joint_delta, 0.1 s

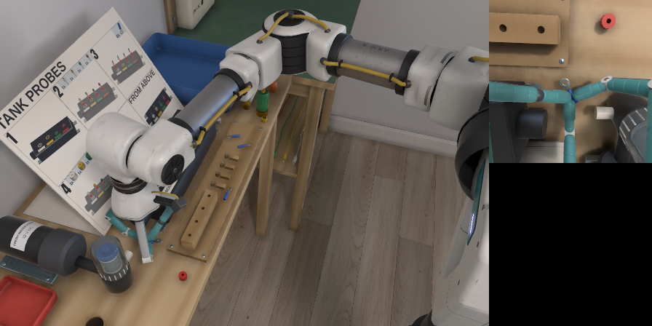R joints 91 15 -92 100 84 -87 14, 566 72 2, 0 0 -100, 34 94 0, 3, tips 0 -6 167, 9 5 168, -6 2 168. Torso joints 265. Base. Camera 204 397 741, 29 -61 -73, -90 -44 1

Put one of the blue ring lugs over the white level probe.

R505500505500507494499497t500501499i495497498m504499497 B500500500
